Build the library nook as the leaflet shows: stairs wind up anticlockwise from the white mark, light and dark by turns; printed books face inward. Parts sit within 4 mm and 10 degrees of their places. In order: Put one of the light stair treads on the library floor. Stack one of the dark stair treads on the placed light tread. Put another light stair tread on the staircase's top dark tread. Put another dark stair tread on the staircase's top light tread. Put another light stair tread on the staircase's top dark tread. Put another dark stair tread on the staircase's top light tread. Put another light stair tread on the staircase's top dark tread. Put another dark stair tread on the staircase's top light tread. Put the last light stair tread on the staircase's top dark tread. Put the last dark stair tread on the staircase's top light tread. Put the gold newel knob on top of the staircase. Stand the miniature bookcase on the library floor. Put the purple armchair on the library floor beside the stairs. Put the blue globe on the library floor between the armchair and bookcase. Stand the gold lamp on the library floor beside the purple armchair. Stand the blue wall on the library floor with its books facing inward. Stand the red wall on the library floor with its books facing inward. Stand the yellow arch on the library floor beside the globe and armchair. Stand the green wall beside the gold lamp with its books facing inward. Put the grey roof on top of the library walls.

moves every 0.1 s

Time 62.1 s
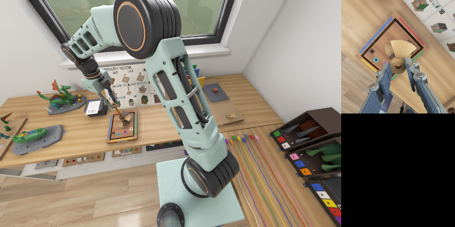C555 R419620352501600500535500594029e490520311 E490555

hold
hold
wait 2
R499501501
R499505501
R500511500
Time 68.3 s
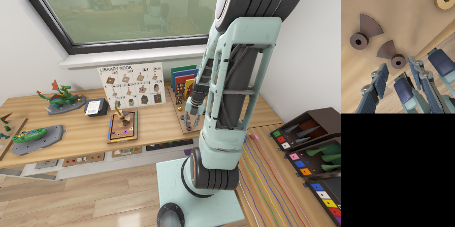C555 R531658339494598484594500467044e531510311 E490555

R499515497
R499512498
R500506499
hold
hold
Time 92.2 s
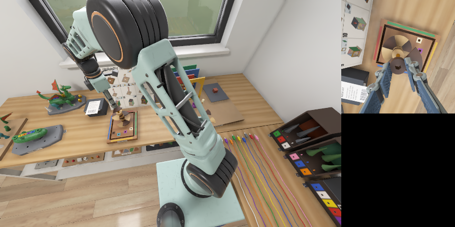C555 R419620352500600499565499424029e484519303 E490555

hold
hold
R500501501
R500502501
R500507500
R500514500
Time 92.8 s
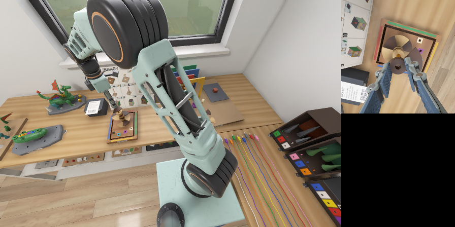C555 R419622353500600499565500424029e484519304 E490555

R500525500
R500532500
R500530500
R500521500
R500510500
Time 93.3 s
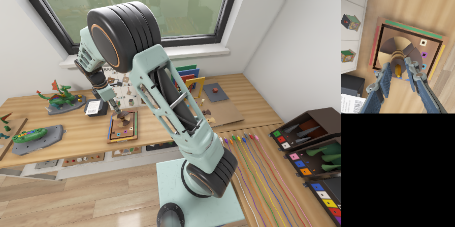C555 R419635352500600499565500424029e481523306 E490555

R500503500
hold
hold
R500501500500500500515
hold
hold
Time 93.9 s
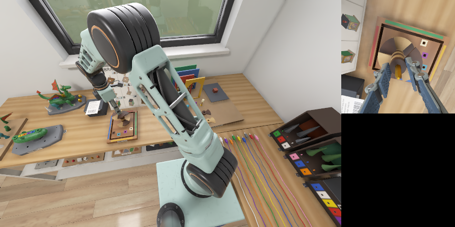C555 R419636352500600499565500424038e481524307 E490555

hold
hold
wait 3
R500487501
R505476502
R524475505500497500500
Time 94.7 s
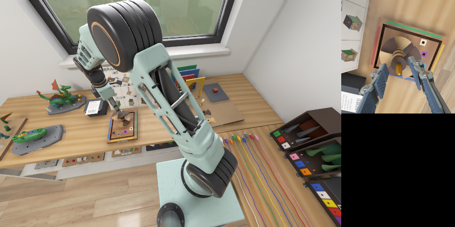C555 R420631353500600500565500424044e482521305 E490555

R545482508500493500500
R558488508500491500500
R563494505499489499500
R563498502499488499500
R563501501500487499500
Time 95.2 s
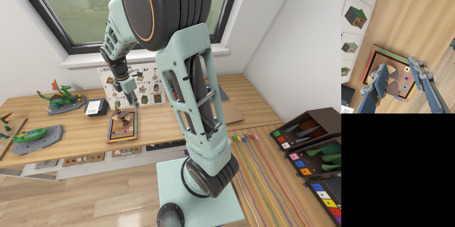C555 R449625356500600499577500436044e500510301 E490555

R563502499500486499500
R561503499500486499500
R561504499499485499500
R561505499499484500500
R560506499500484500500
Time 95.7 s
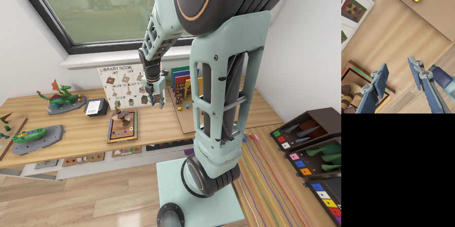C555 R483627356499600499592500460044e516503294 E490555

R560507498500484499500
R560508498500484499500
R561509498500484499500
R560510498500485499500
R560511497500485499500
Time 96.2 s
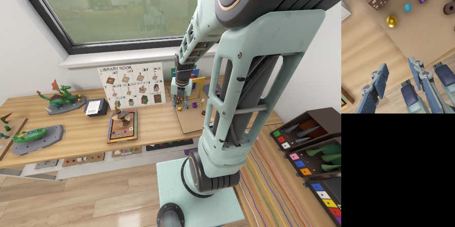C555 R516632355500600500599500488044e525502292 E490555

R561513497500485499500
R561514497500486499500
R560517497500487499500
R559520497500488499500
R555523497500489499500
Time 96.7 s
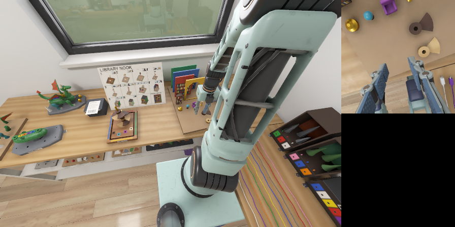C555 R549641353500600500599500513044e535504298 E490555

R548525498500491499500
R532524498500494499500
R516520499501496499500
R505511500501498499500
hold
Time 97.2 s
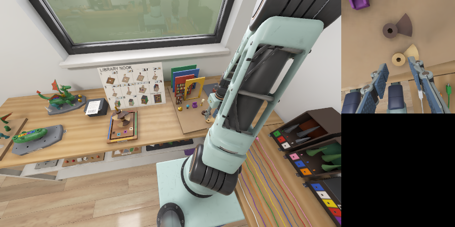C555 R564652352500600500597500524044e544509306 E490555

R500500501
hold
R500501500
R500508499
R500515499500499500500
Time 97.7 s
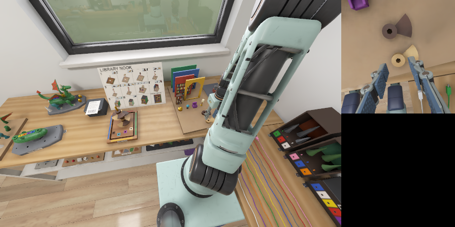C555 R564653352501600500597499523044e545510308 E490555

R500519500
R500518500
R500515500
R500512500
hold
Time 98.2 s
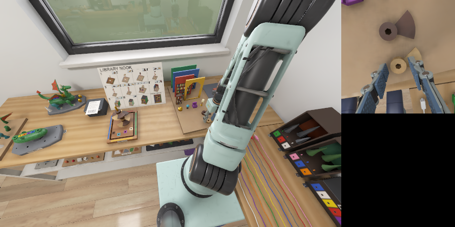C555 R564662352500600500597500524044e547514314 E490555

R500502500
hold
R500500500500500500476
hold
hold
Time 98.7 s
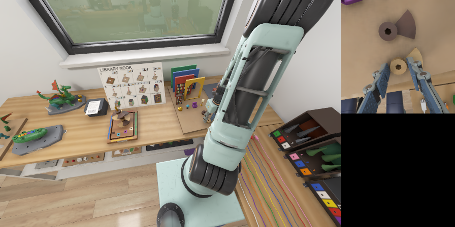C555 R564662352500600500597500524033e547515314 E490555

hold
hold
hold
hold
hold
R496489500
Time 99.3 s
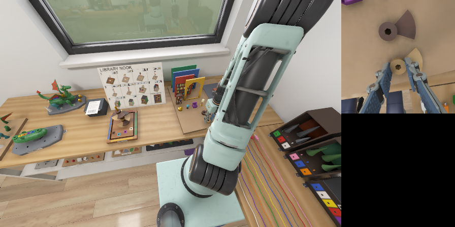C555 R564662352500600500597500524029e547515314 E490555

R490477500
R472469500
R453469500
R442471500499501500500
R438474500
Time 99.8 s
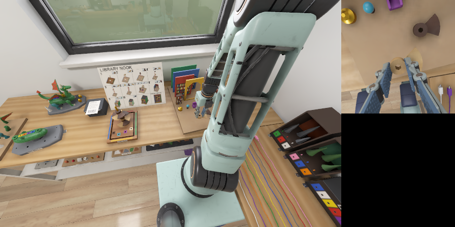C555 R543646352501600500597499523029e535506302 E490555

R436477501500501501500
R435479501500501501500
R435480500
R435481501499501501500
R435483501499502501500
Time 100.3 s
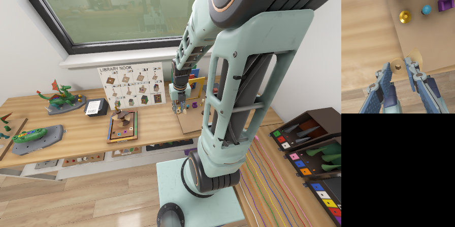C555 R508635352501600500598499522029e523502293 E490555

R434484501
R434484501500501500500
R435485501500501500500
R433486501500501501500
R434486501500501501500
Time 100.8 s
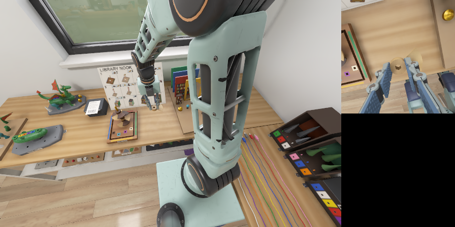C555 R472626352502600499598499519029e513504295 E490555

R434487501500502501500
R433488501
R433489501
R435490501501501500500
R437492500
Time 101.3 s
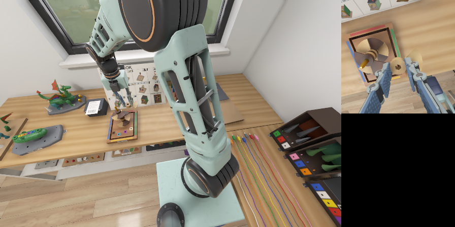C555 R436620353502600499599498517029e497511302 E490555

R442496500
R457500500
R473503501
R488503500
hold
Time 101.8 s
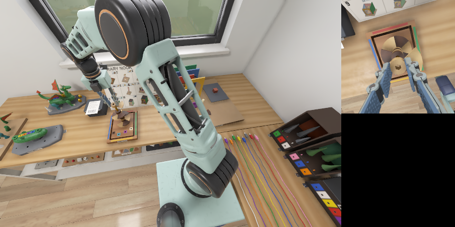C555 R419620353502600500599498517029e486520306 E490555

R500500500
hold
hold
R500501500
R500502501
R500507501
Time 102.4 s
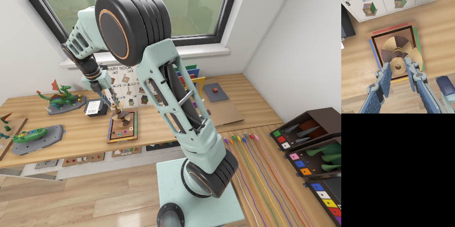C555 R419621353501600500599499517029e486520306 E490555

R500512500
R501519500
R500523500
R500522500
R500516500
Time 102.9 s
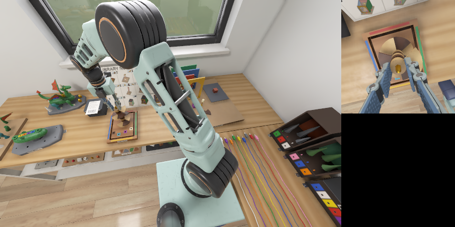C555 R419631353502600500599499517029e484522308 E490555

R500508500
hold
hold
R500501500500500500515
hold
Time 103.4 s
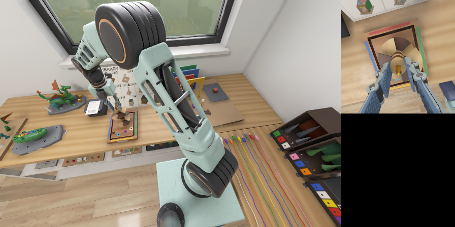C555 R419632353501600500599499517032e483523308 E490555

hold
hold
R500500500
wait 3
R500487500
R501475502e509493499
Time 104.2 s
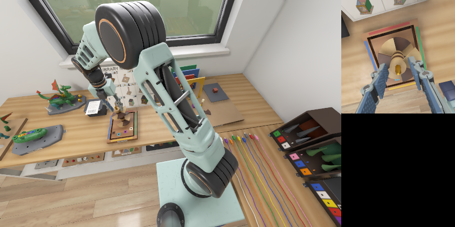C555 R419631353501600500599499517044e484522308 E490555

R506467512
R516469524
R534476527499499500500
R552485523
R562493518500499500500
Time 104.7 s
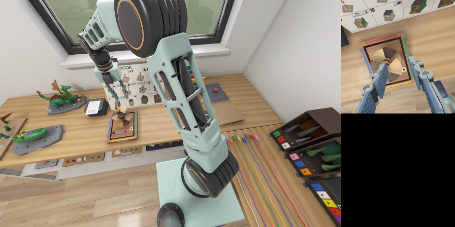C555 R433617363501600500598499518044e494517309 E490555

R566499513500499500500
R567504509500498500500
R566506507
R565508506500498499500
R566510505500498499500
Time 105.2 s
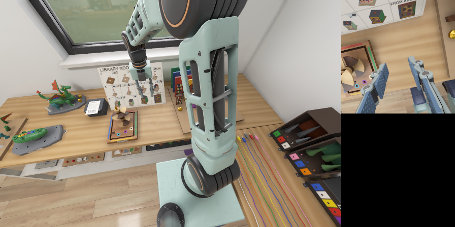C555 R469619368500600500598500521044e511508303 E490555

R565511503
R565512502499498500500
R565514501
R565516501500498499500
R564516501500498499500
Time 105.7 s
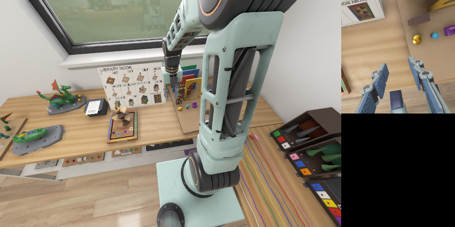C555 R504626369500600500597500524044e523505301 E490555

R563517500500498499500
R564519500500498500500
R562521499
R562523499500499499500
R560525499501498499500
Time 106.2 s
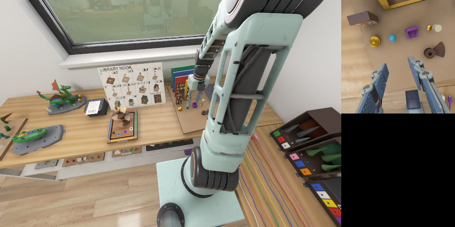C555 R539637369500600500596501527044e534507305 E490555

R555529498
R547530498
R530526499
R516521499500499499500
R505512500
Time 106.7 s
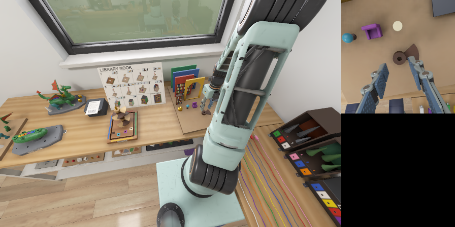C555 R560651368500600500596500529044e544514314 E490555

hold
hold
hold
R500507500500503500500
R500515500500505500500
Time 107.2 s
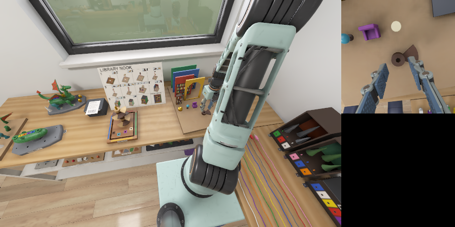C555 R560653369500600500596500528044e544515316 E490555

R500519500500504500500
R500518500
R500515500
R500512500
R500506500
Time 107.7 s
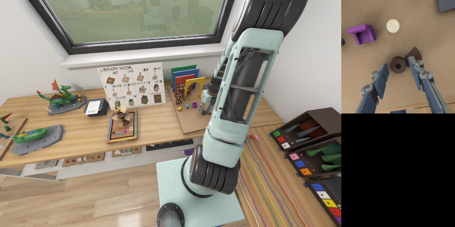C555 R560662369500600500597500525044e546519321 E490555

hold
hold
R500500500500500500476
hold
hold
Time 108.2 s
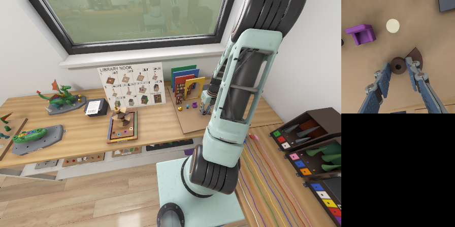C555 R560663369500600500597500525030e546520322 E490555

hold
hold
hold
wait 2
R497489500500499500500
R491478499500498500500
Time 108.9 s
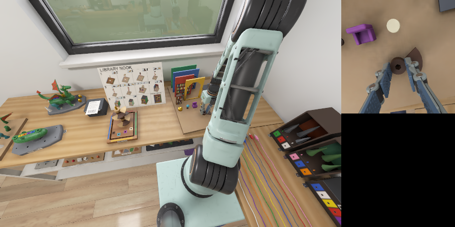C555 R559661369500600500597500525029e545519320 E490555

R475469497500496500500
R459467495500494500500
R449467494499491500500
R445471494499490500500
R444474494499489500500
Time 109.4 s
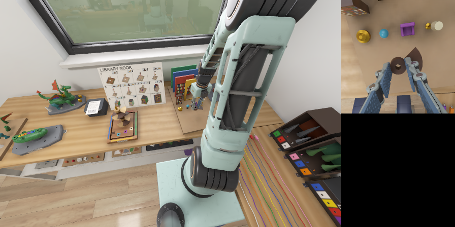C555 R538644366501600500593499537029e533508308 E490555

R443476493499489500500
R443478494499488501500
R443479494500487501500
R442480494500487501500
R442481493500487501500
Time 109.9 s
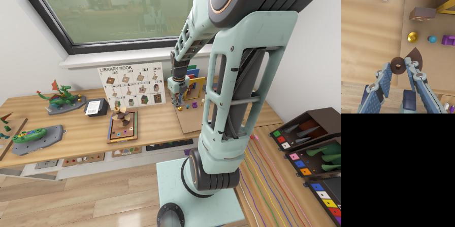C555 R507632363501600500582499558029e524504299 E490555

R443482494499486501500
R442482494499486500500
R442484494500487500500
R442485494500487501500
R442486494500487501500
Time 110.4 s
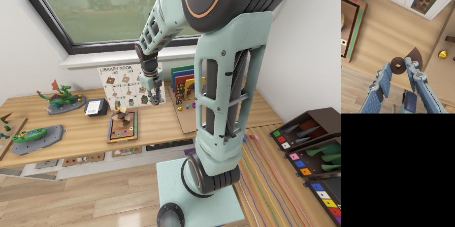C555 R475622359501600500565499576029e516505298 E490555

R441487494500487500500
R440488493500488500500
R439489493500488501500
R439491493500489501500
R439494493500490500500
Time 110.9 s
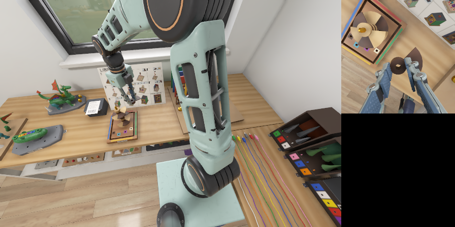C555 R442616355501600500546499589029e504511305 E490555

R442501494500491500500
R448506494500493501500
R464512496500495501500
R481514498500497501500
R493510500
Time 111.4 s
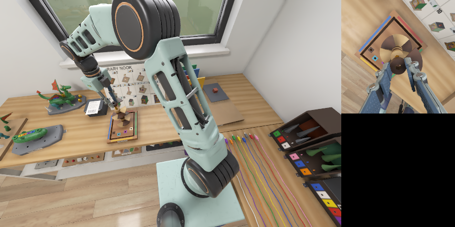C555 R419620353502600499535500594029e490521311 E490555

hold
hold
hold
hold
R500501500
R500505500
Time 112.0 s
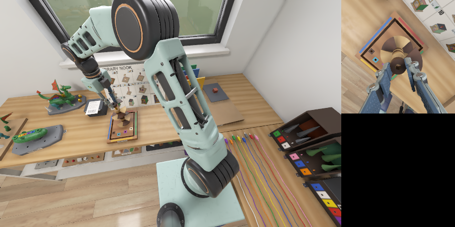C555 R419620353501600500535500594029e490521311 E490555

R500510500
R500513500
R500515500
R500514501
R500511501
